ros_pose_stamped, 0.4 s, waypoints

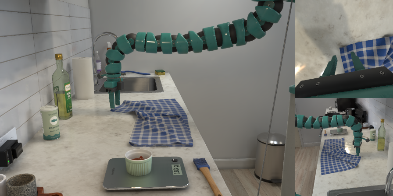R 486 -739 950, -1 0 -100, -92 -40 1, 44. Camera 1352 333 1327, -69 -68 -25, -70 72 -2
pose: {position: {x: 0.4858, y: -0.7394, z: 0.9498}, orientation: {x: 0.836, y: -0.549, z: -0.003, w: 0.003}}
gripper: {position: 0.0435}

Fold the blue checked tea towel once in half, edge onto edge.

pose: {position: {x: 0.4870, y: -0.7363, z: 0.9272}, orientation: {x: 0.823, y: -0.568, z: -0.006, w: 0.011}}
